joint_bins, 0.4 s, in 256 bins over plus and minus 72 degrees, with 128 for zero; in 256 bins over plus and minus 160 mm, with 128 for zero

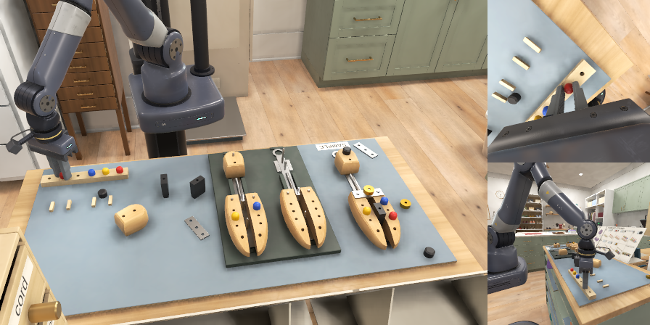R joints 48 41 91 0 48 -6, 363 -331 38, 0 0 -100, -66 -75 0, 19. Torso joints 541. Base. Camera 1285 -153 766, -72 25 -64, 32 95 1

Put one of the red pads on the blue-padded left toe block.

128 125 127 128 132 128 25 128 128 128 128
